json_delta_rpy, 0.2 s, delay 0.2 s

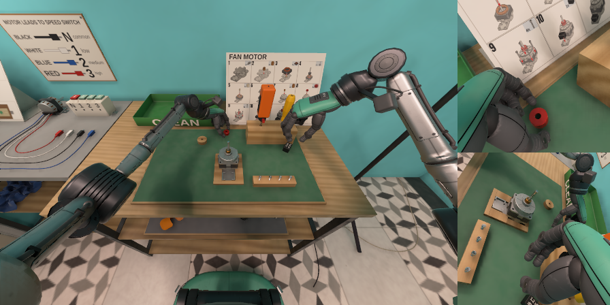R 485 -199 154, 0 0 -100, 25 97 0, 20, tips 15 29 124, 23 64 125, 6 64 125, -10 40 66, -21 39 59. L 670 15 26, -14 -37 -92, -93 35 0, 25, tips 15 -19 124, 15 -75 125, 7 -44 74, -10 -41 66, -22 -39 60. Base. Head 0 39. Camera 148 0 455, 68 0 -74, 0 -100 0

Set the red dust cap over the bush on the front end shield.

{"left": {"grip": 0.08, "index": {"index_x": 0.0, "index_y": 1.8, "index_z": 0.0}}}
